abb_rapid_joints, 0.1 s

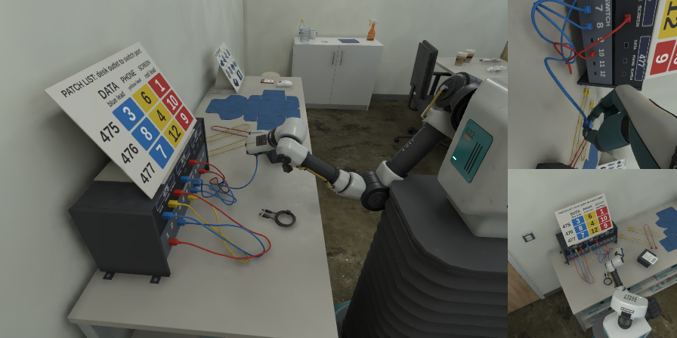R joints 23 -3 100 -34 -74 -28, 541 -336 136, 8 -71 -70, 99 12 0, 1, tips 15 35 124, 16 59 125, 7 45 63, -11 43 56, -22 42 51. Torso joints 376. Base. Camera 476 530 683, 7 -81 -58, -100 -8 0
MoveAbsJ [23.1,-3.0,100.2,-33.8,-74.4,-28.3], vmax, fine, tool0;
g_MoveTo 1.3;
Set_thumb [14.9,35.5,124.0];
Set_index [16.3,58.8,125.1];
Set_middle [6.9,44.6,63.0];
Set_ring [-10.5,42.6,55.7];
Set_little [-22.1,41.6,50.8];
Set_torso [376.4];
Set_base [0.0,0.0,0.0];

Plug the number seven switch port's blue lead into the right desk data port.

MoveAbsJ [23.9,-1.2,102.5,-24.3,-73.8,-36.7], vmax, fine, tool0;
g_MoveTo 0.0;
Set_thumb [17.9,57.5,115.5];
Set_index [20.0,37.9,116.7];
Set_middle [6.9,44.7,63.0];
Set_ring [-10.7,42.8,55.4];
Set_little [-21.5,41.1,51.1];
Set_base [0.0,-0.2,0.0];
